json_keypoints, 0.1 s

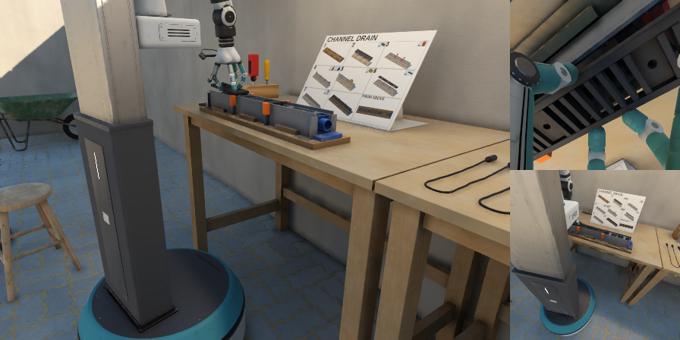R 405 64 962, 10 6 -99, 98 -21 8, 58, tips 0 -37 146, 110 -35 132, 19 31 146, -20 31 146, -111 -36 131. Base. Camera -463 -1005 1100, 64 69 -34, 73 -69 -1
{"arm": {"points": [393.8, 57.2, 1081.4, 367.6, 72.1, 958.9, 443.3, 56.1, 965.4], "thumb": [0.0, -37.0, 146.2], "index": [109.5, -35.5, 132.2], "middle": [19.0, 31.2, 145.5], "ring": [-20.0, 31.0, 145.8], "little": [-110.9, -35.8, 131.0]}, "base": [0.0, 0.0, 0.000]}

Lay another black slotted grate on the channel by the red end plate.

{"arm": {"points": [393.0, 57.3, 1081.7, 372.5, 70.9, 960.2, 433.7, 58.0, 964.5], "thumb": [0.0, -14.2, 136.3], "index": [112.5, -36.5, 129.0], "middle": [9.9, 14.7, 138.7], "ring": [-10.4, 14.1, 138.9], "little": [-111.0, -35.8, 130.9]}, "base": [0.2, 0.1, 0.000]}
